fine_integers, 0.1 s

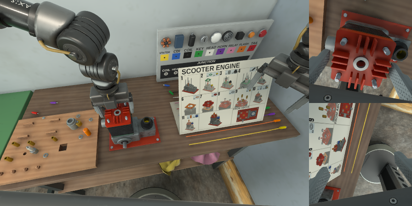R 429 -341 266, 0 0 -100, -76 -65 0, 110. L 417 157 168, 0 0 -100, 22 -98 0, 100. Base. Camera 126 3 607, 61 3 -79, 5 -100 0
42883,-34115,26586,28538,-13080,-13,11000,41698,15665,16834,-31217,-3482,19,9956,0,0,0

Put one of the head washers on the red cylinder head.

42825,-34094,26622,28546,-13083,18,11000,41676,16032,20244,-31313,-2500,10,9956,9,0,6
